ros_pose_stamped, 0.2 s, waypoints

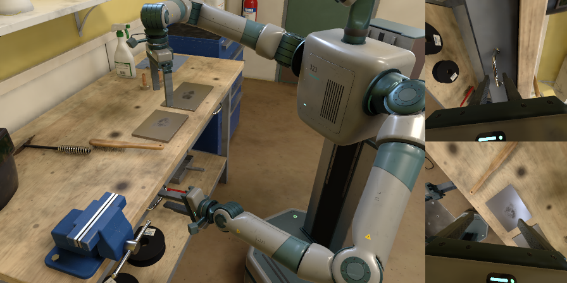R 548 -323 321, 0 0 -100, 0 -100 0, 128. L 640 -97 59, 45 -84 -29, 22 -21 95, 38. Camera 835 642 805, -37 -74 -57, -90 45 0
right_pose: {position: {x: 0.5476, y: -0.3231, z: 0.3213}, orientation: {x: -1.000, y: 0.000, z: 0.001, w: 0.001}}
right_gripper: {position: 0.1280}
left_pose: {position: {x: 0.6401, y: -0.0967, z: 0.0587}, orientation: {x: 0.770, y: 0.232, z: 0.119, w: 0.583}}
left_gripper: {position: 0.0380}

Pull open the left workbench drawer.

right_pose: {position: {x: 0.5475, y: -0.3227, z: 0.3217}, orientation: {x: -1.000, y: 0.000, z: 0.000, w: 0.000}}
left_pose: {position: {x: 0.6517, y: -0.1172, z: 0.0508}, orientation: {x: 0.773, y: 0.231, z: 0.120, w: 0.579}}
